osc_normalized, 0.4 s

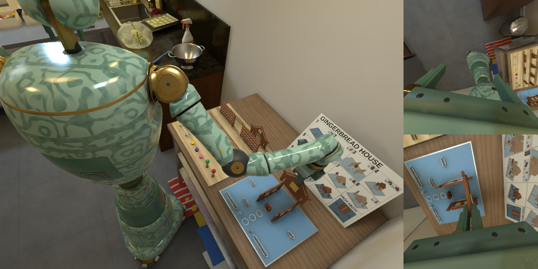R -80 -734 211, 0 0 -100, 49 -87 0, 6. L 346 223 520, 0 0 -100, 0 -100 0, 110. Base. Camera -477 -337 942, 64 0 -77, 4 -100 3

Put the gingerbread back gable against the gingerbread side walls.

[-0.004, 0.005, -0.105, -0.002, -0.013, 0.000, 0.87, 0.000, 0.000, 0.000, 0.000, 0.000, 0.000, -1.00, 0.000, 0.000, 0.000]
